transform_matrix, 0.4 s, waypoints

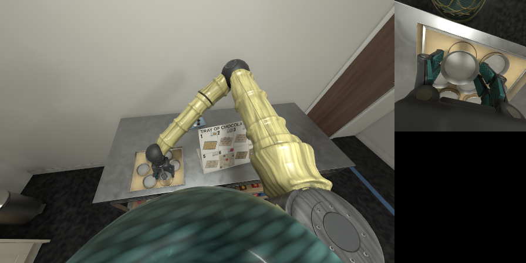R 471 46 883, 0 1 -100, 21 98 1, 77. Base. Head -20 50. Camera 122 -27 1626, 60 -22 -77, -34 -94 0
matrix: -0.977 0.213 0.000 0.471 0.213 0.977 0.009 0.046 0.002 0.009 -1.000 0.883; gripper: 0.077
base: 0.000 0.000 0.000
head: -0.349 0.873

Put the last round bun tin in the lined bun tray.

matrix: -0.977 0.213 0.007 0.466 0.213 0.977 0.006 0.051 -0.006 0.007 -1.000 0.841; gripper: 0.073
head: -0.347 0.872
